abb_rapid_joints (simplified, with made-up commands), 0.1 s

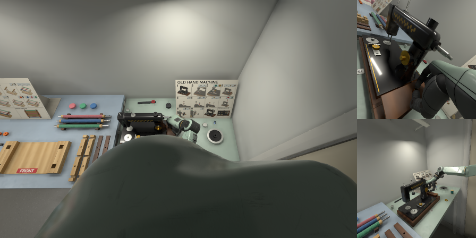R joints 36 -5 95 37 -70 -54, 480 -124 75, 4 14 -99, 97 23 7, 0, tips 22 41 129, 25 68 131, 8 54 76, -13 52 68. Torso joints 821. Base. Camera 90 -23 982, 43 -17 -88, -36 -93 0
MoveAbsJ [36.4,-5.0,95.3,37.1,-70.0,-54.4], v10, fine, tool0;
g_MoveTo 0.4;
Set_thumb [22.4,41.3,129.1];
Set_index [24.9,68.1,131.2];
Set_middle [7.8,53.6,75.7];
Set_ring [-13.4,51.7,67.9];
Set_torso [820.7];
Set_base [0.0,0.0,0.0];

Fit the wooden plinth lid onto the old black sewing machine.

MoveAbsJ [36.6,-4.9,93.7,38.4,-69.0,-57.2], v80, fine, tool0;
g_MoveTo 0.0;
Set_thumb [22.6,46.9,126.7];
Set_index [25.5,63.1,127.7];
Set_middle [7.8,53.7,75.3];
Set_ring [-13.3,52.0,67.9];
Set_base [0.1,0.0,0.0];
